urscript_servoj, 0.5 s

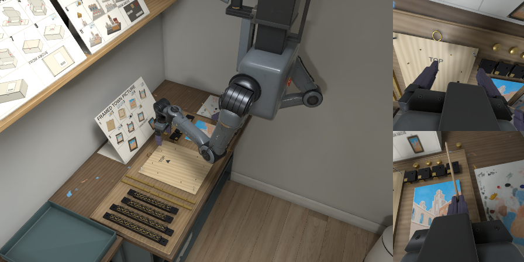R joints -48 7 -15 122 17 -24 -2, 292 -201 85, 75 0 -66, 0 -100 0, 5. L joints 10 -2 -23 91 9 -101 14, 463 92 103, 0 0 -100, 0 -100 0, 94. Torso joints 557. Base. Camera -240 1229 1370, 30 -67 -68, -90 -43 2
servoj([-0.8438, 0.1152, -0.2532, 2.1364, 0.2933, -0.4189, -0.0416]) # right
rq_move(242) # right
servoj([0.1755, -0.0388, -0.3993, 1.5909, 0.1648, -1.7701, 0.2381]) # left
rq_move(0) # left
set_torso([0.557])
set_base([0.000, 0.000, 0.0000])

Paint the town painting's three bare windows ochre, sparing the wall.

servoj([-0.8796, 0.1238, -0.2536, 2.1419, 0.2934, -0.3881, -0.0338]) # right
rq_move(254) # right
servoj([0.1745, -0.0385, -0.3993, 1.5924, 0.1649, -1.7710, 0.2381]) # left
